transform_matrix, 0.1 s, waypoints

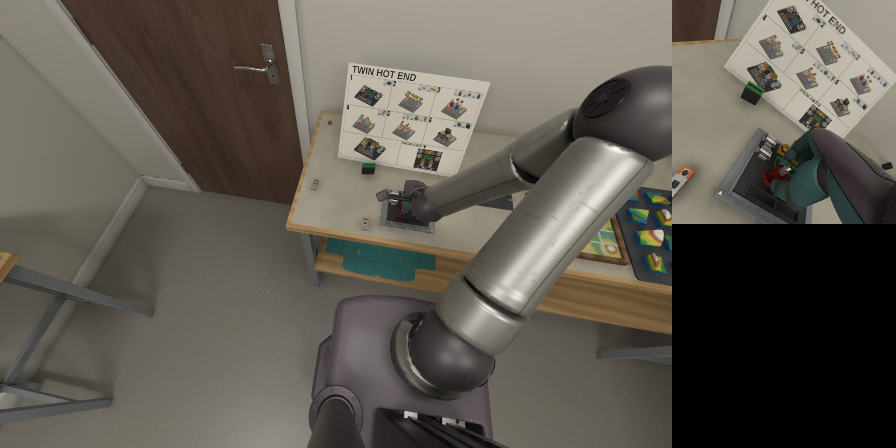R 483 18 59, 5 2 -100, 100 -5 5, 9, tips 15 30 125, 15 62 126, 7 45 63, -10 43 57, -22 41 52. Base. Camera 6 162 791, 46 7 -88, 14 -99 0
matrix: 0.046 0.998 0.046 0.483 0.999 -0.047 0.021 0.018 0.023 0.045 -0.999 0.059; gripper: 0.009; thumb: 0.015 0.030 0.125; index: 0.015 0.062 0.126; middle: 0.007 0.045 0.063; ring: -0.010 0.043 0.057; little: -0.022 0.041 0.052
base: 0.000 0.000 0.000

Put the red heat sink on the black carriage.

matrix: 0.045 0.998 0.047 0.483 0.999 -0.046 0.020 0.018 0.022 0.047 -0.999 0.053; gripper: 0.000; thumb: 0.016 0.039 0.123; index: 0.016 0.054 0.123; ring: -0.010 0.043 0.056; little: -0.021 0.041 0.052
